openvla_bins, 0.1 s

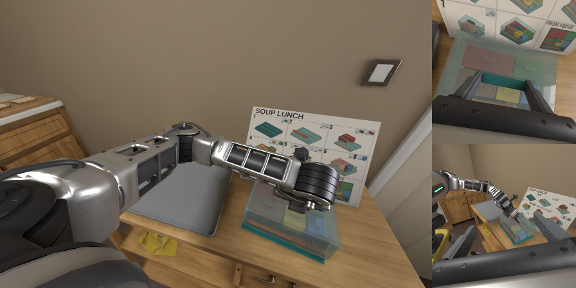R 371 151 53, -61 -31 73, 75 -52 40, 110. L 220 152 461, 23 40 89, 91 24 -35, 79. Base. Head 37 34. Camera 1302, 0 -83 -56

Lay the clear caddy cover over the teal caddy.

128 128 128 128 128 128 255 128 130 129 128 128 128 143 128 128 128 128 128
